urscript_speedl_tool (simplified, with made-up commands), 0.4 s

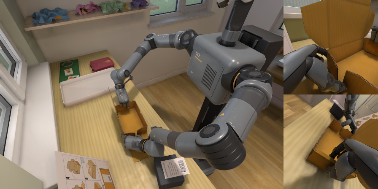R -123 739 669, -2 100 2, 30 3 -95, 0, tips 16 34 122, 24 53 121, 6 45 60, -14 43 56. L -81 763 445, -17 76 62, 98 17 6, 52, tips 26 -1 124, 28 -94 125, 6 -44 74, -13 -41 65. Base. Camera 783, -1 69 73, 100 2 0

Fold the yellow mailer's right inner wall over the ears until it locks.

right: speedl(in_tool([-0.001, 0.002, 0.006, -0.04, -0.01, 0.01]), a=5)
right: rq_move(255)
right: set_thumb([0.000, -0.007, 0.004])
right: set_index([0.000, 0.007, 0.004])
right: set_middle([0.000, 0.000, 0.000])
right: set_ring([0.000, 0.000, 0.000])
left: speedl(in_tool([0.000, 0.000, 0.000, 0.00, 0.00, 0.00]), a=5)
left: rq_move(125)
left: set_thumb([0.000, 0.000, 0.000])
left: set_index([0.000, 0.000, 0.000])
left: set_middle([0.000, 0.000, 0.000])
left: set_ring([0.000, 0.000, 0.000])
set_base([0.000, 0.000, 0.000])
